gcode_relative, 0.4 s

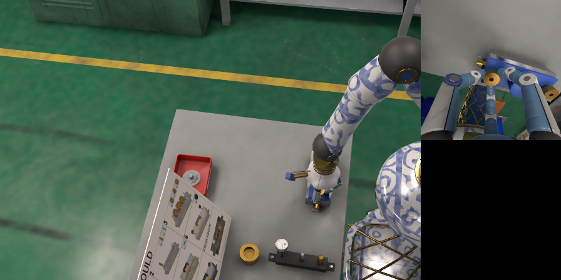R 377 48 70, 0 -1 -100, -22 -98 1, 23, tips 0 -19 146, 18 11 146, -16 9 146. Base. Camera 417 793 1558, 17 -50 -85, -98 -19 -9

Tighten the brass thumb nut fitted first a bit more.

G91 G1 X0.1 Y0.0 Z1.0 A0.0 B0.0 C1.0 S26.9
M100 (thumb) 0.0 -13.6 5.4
M100 (index) 15.6 9.7 7.5
M100 (middle) -11.9 9.4 6.4
